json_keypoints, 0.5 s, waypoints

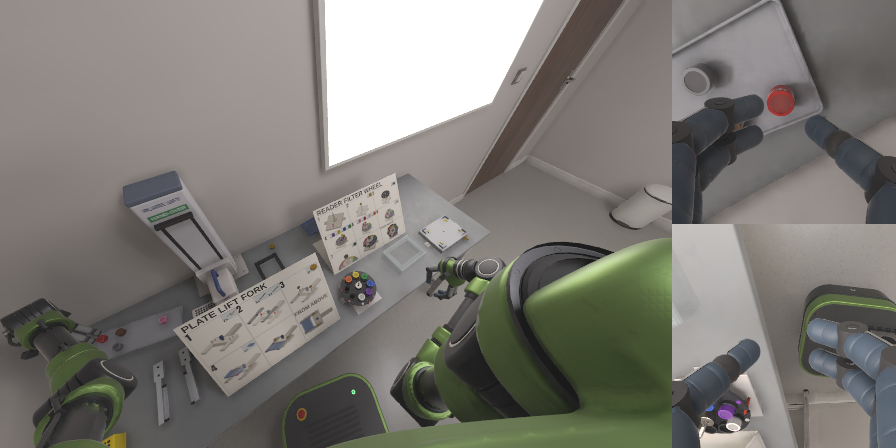R 317 -464 928, 7 14 -99, -98 -18 -9, 32, tips 0 -25 146, 12 24 146, -12 24 146. L 555 695 870, 0 -1 -100, 47 88 -1, 28, tips 0 23 146, 12 -22 147, -12 -21 147. Base. Camera 107 -23 1678, 61 -21 -77, -32 -95 0
{"right": {"points": [309.2, -480.7, 1046.2, 343.0, -459.5, 930.0, 291.7, -468.8, 925.2], "thumb": [0.0, -25.2, 145.6], "index": [11.5, 24.0, 146.3], "middle": [-11.5, 24.5, 146.3]}, "left": {"points": [554.6, 697.1, 990.1, 566.5, 716.4, 869.9, 543.9, 674.3, 870.4], "thumb": [0.0, 23.2, 145.5], "index": [11.5, -22.0, 146.8], "middle": [-11.5, -21.4, 146.6]}, "base": [0.0, 0.0, 0.000]}

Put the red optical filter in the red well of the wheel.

{"right": {"points": [309.1, -482.0, 1045.6, 342.9, -460.5, 929.5, 291.5, -469.9, 924.7], "thumb": [0.0, -25.8, 144.8], "index": [11.5, 23.2, 146.2], "middle": [-11.5, 24.6, 146.2]}, "left": {"points": [557.6, 694.8, 982.6, 568.5, 714.6, 862.5, 546.4, 673.5, 862.8], "thumb": [0.0, 22.7, 145.7], "index": [11.5, -21.4, 147.0], "middle": [-11.5, -21.2, 146.4]}}
